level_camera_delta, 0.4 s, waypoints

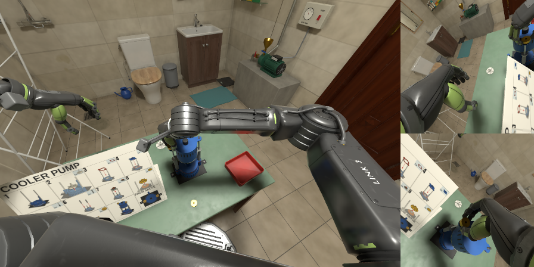R -107 418 293, 0 100 -1, -61 1 79, 20, tips 15 30 124, 24 65 125, 7 64 125, -10 40 62, -21 39 56. L -375 324 315, 0 100 -1, -43 0 -90, 60, tips 15 -9 125, 21 -85 126, 4 -84 125, -12 -85 122, -27 -87 109. Base. Head 11 50. Camera 662, 0 77 64, 100 0 0

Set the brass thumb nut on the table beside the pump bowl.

R500485500500482500485t502522492i498488497m499490496r500500497l500501497 L500500500500500500501t500500500i500500500m500500500r500500500 B500500500 E499500
